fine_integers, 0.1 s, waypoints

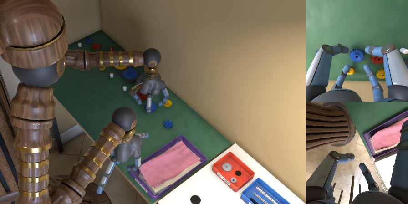R 299 -214 974, -1 5 -100, 54 -84 -5, 28, tips 0 -24 179, 146 0 157, 0 24 179, -146 0 158. L 569 148 825, -1 0 -100, -88 48 0, 74, tips 0 47 179, 46 0 179, 0 -47 179, -47 0 179. Base. Camera 21 -1018 2297, 29 59 -75, 91 -41 3
29891,-21377,97391,-29662,-8697,-19,2804,0,-2405,17858,14610,-6,15741,29,2359,17903,-14581,-4,15757,56860,14767,82485,16043,-26921,2,7443,0,4730,17917,4648,-4,17874,-30,-4673,17902,-4653,11,17902,0,0,0

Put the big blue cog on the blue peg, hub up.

29881,-21366,97396,-29630,-8547,-64,2800,0,-2311,17887,14576,-7,15762,32,2296,17864,-14574,-4,15738,56832,14732,82304,16118,-27033,-1,6795,0,4330,17767,4148,-4,17724,-30,-4123,17752,-4103,11,17752,-1,12,-4
